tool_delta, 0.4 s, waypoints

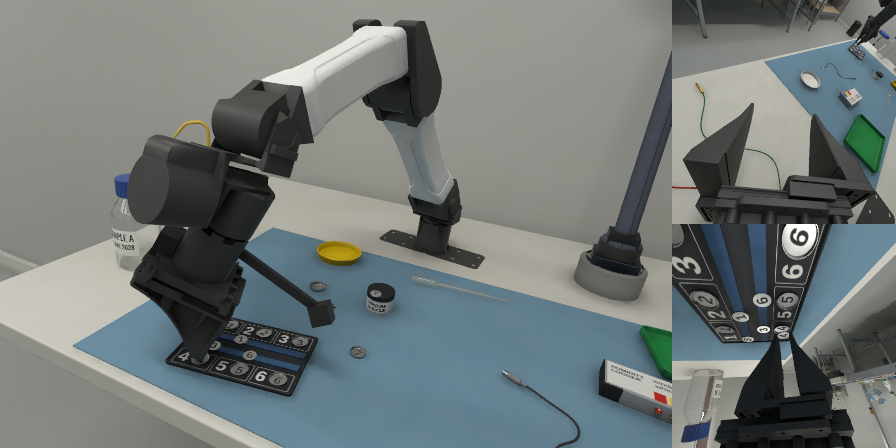R -124 308 373, -46 89 -2, 4 0 -100, 15. L 653 226 170, -89 41 -22, -31 -19 93, 75. Camera 332, 3 37 93, 100 -8 0

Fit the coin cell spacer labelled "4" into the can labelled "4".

R502499504501500500499
